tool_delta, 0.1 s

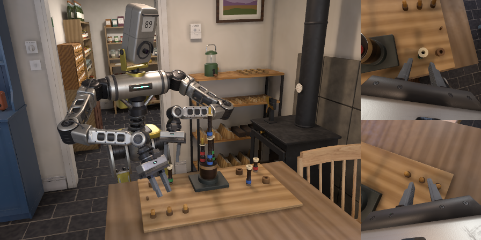R -80 559 878, 39 83 -39, -70 -1 -71, 34. L -58 546 1111, -9 87 -49, -98 1 20, 42. Base. Camera 658, -1 31 95, 100 4 0

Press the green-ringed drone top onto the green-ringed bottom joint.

R500500500 L498500511500500500500
